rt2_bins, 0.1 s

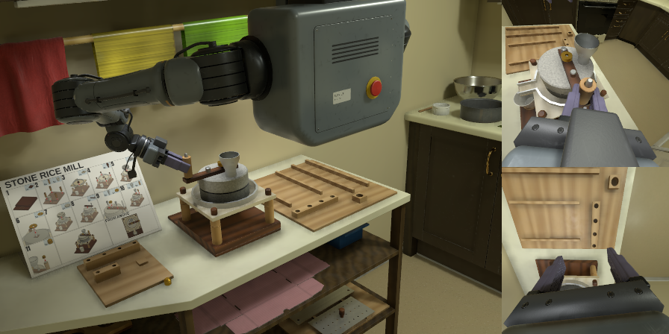R 384 -267 272, 0 -1 -100, -98 -19 0, 78. L 451 141 264, -43 -74 -52, -87 49 1, 23. Base. Camera -748 723 776, 77 -52 -37, -58 -81 -6

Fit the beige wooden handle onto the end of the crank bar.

0 128 128 128 128 128 128 42 128 128 127 128 128 128 254 128 128 128
